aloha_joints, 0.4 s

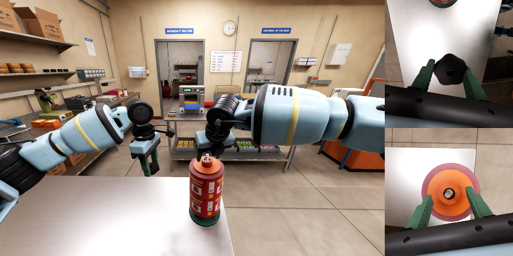R joints 124 11 -104 84 -83 68 -131, 530 28 300, 38 17 -91, 41 -91 0, 60. L joints 100 42 -73 95 94 -104 -38, 478 224 266, 0 -6 -100, -100 3 0, 50. Torso joints 510. Base. Camera 114 16 591, 90 15 -40, 17 -99 0
[1.742, 0.730, -1.278, 1.653, 1.636, -1.823, -0.665, 0.45, 2.169, 0.184, -1.810, 1.464, -1.451, 1.183, -2.280, 0.55, 0.510, 0.000, 0.000, 0.000]

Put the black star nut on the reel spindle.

[1.835, 0.517, -1.254, 1.375, 1.691, -1.827, -0.651, 0.36, 2.251, 0.409, -1.767, 1.671, -1.403, 1.211, -2.324, 0.55, 0.510, 0.000, 0.000, 0.000]
